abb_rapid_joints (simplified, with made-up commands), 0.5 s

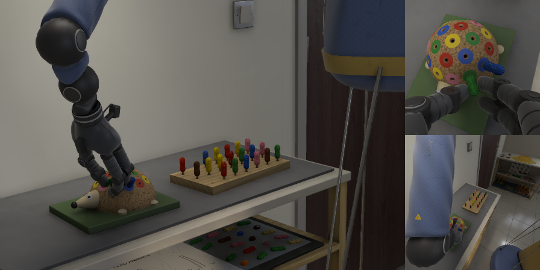R joints 92 9 -131 100 -76 -6 20, 660 -129 902, 2 -44 -90, -94 29 -17, 10, tips 0 -15 177, 15 15 178, -15 20 178. Torso joints 903. Base. Camera 54 1146 1357, 28 -93 -25, -96 -28 -3
MoveAbsJ [92.2,8.8,-131.1,99.7,-75.7,-6.1,20.4], v10, fine, tool0;
g_MoveTo 10.4;
Set_thumb [0.0,-15.3,177.3];
Set_index [15.2,15.4,178.3];
Set_middle [-15.2,19.7,178.1];
Set_torso [903.2];
Set_base [0.0,0.0,0.0];

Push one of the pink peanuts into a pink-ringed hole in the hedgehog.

MoveAbsJ [95.9,12.9,-129.3,109.5,-75.5,-6.1,22.8], v150, fine, tool0;
g_MoveTo 18.8;
Set_thumb [0.0,-21.8,177.2];
Set_index [15.2,19.8,178.2];
Set_torso [900.1];
Set_base [0.0,-0.1,0.0];
